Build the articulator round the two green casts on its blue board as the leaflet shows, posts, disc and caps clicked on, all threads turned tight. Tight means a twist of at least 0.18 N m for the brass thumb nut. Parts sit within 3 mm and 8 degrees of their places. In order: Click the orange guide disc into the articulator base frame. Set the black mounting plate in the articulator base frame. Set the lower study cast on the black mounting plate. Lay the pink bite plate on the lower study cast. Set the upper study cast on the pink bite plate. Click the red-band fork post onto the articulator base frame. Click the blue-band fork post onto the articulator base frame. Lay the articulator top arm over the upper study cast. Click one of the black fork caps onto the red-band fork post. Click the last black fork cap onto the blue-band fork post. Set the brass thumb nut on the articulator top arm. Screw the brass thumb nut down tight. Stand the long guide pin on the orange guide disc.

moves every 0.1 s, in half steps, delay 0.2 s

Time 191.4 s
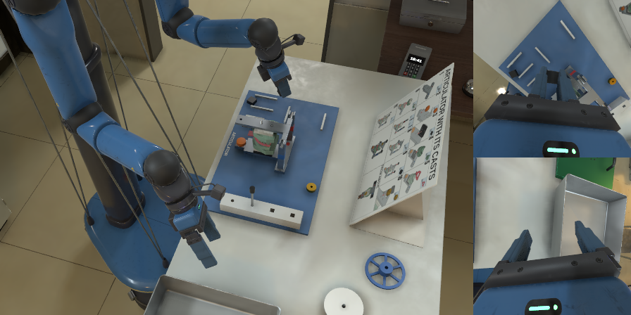C552 R481749381541582461497458409086e401718458 L530748504530595505518500402023e454717549

L518510443499558487500
L511520463499538492500
L504516483500518496500
L501506497
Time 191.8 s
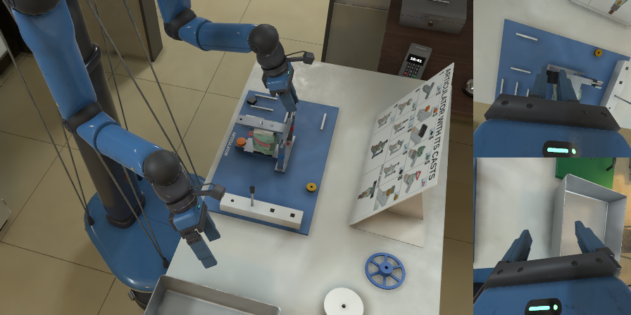C552 R481749381541582461497458409086e401718458 L534750490537592489471500404023e455717547

hold
hold
hold
hold
hold
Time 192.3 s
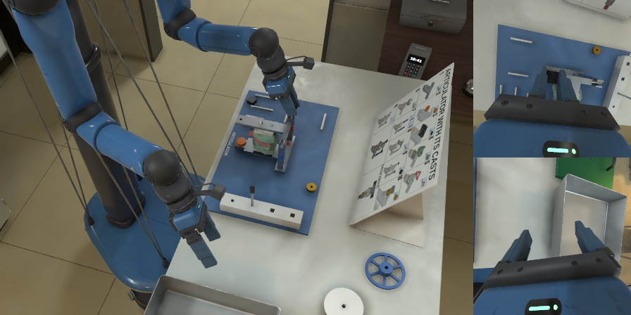C552 R481749381542582461497458409086e401718458 L535750490537592489471500404023e454717547

L500502500
hold
L500504500
L500508500
L500510500
hold
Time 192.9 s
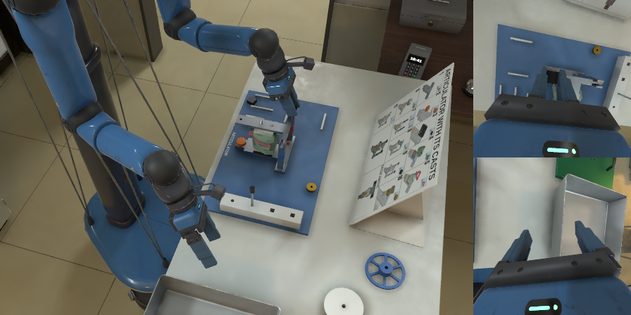C552 R481749381542582461497458409086e401718458 L535751490537592489471500404023e454717548

hold
L500508500
L500518500
L498522501
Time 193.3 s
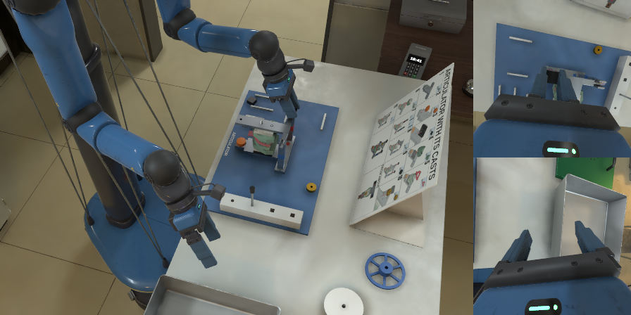C552 R481749381542582461497458409086e401718458 L535752490537592489471500404023e454717548

L498526501
L500528500
L500526500
hold
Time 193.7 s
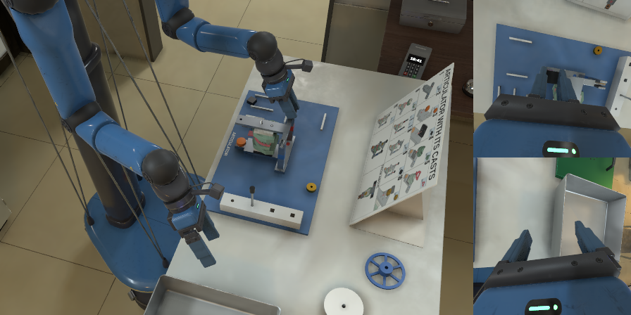C552 R481748381542582460497458409086e401718458 L535752490538592488471500404023e454717548

hold
L500514500
L500504500499502503515
L500502500
L500502500501500502500
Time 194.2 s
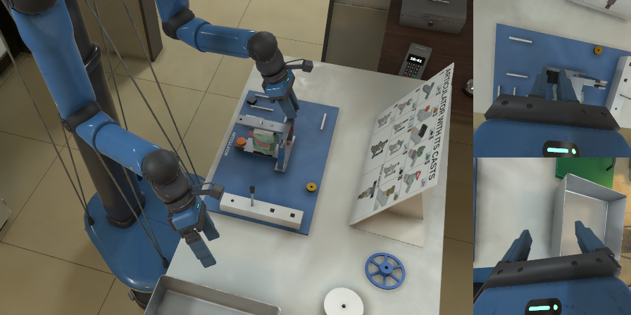C552 R481749381542582461497458409086e401718458 L535752490538592488471500404023e454717548

hold
hold
hold
hold
